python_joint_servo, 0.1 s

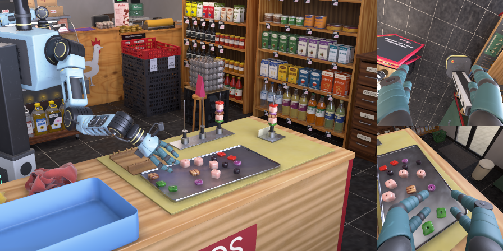R joints -21 20 109 81 52 -74 39, -7 -776 118, 47 -60 -65, -79 -61 -1, 40, tips 19 -28 131, 19 28 131, -19 28 131, -19 -27 131. L joints 123 74 -111 110 102 -98 125, 414 343 304, 0 0 -100, 0 -100 0, 112, tips 19 66 131, 19 -66 131, -19 -66 131, -19 66 131. Torso joints 822. Base. Camera -1121 -1576 751, 79 52 -34, 55 -84 0
right.servo_j([-0.359, 0.355, 1.899, 1.414, 0.910, -1.297, 0.677])
right.gripper.move(0.040)
right.move_thumb(0.019, -0.028, 0.131)
right.move_index(0.019, 0.028, 0.131)
right.move_middle(-0.019, 0.028, 0.131)
right.move_ring(-0.019, -0.027, 0.131)
left.servo_j([2.151, 1.298, -1.931, 1.928, 1.784, -1.706, 2.188])
left.gripper.move(0.112)
left.move_thumb(0.019, 0.066, 0.131)
left.move_index(0.019, -0.066, 0.131)
left.move_middle(-0.019, -0.066, 0.131)
left.move_ring(-0.019, 0.066, 0.131)
torso.move(0.822)
base.move(0.000, 0.000, 0.000)

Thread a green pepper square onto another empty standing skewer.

right.servo_j([-0.363, 0.355, 1.906, 1.410, 0.916, -1.300, 0.672])
right.move_ring(-0.019, -0.028, 0.131)
left.servo_j([2.156, 1.311, -1.929, 1.943, 1.784, -1.712, 2.192])
base.move(0.001, -0.001, 0.000)
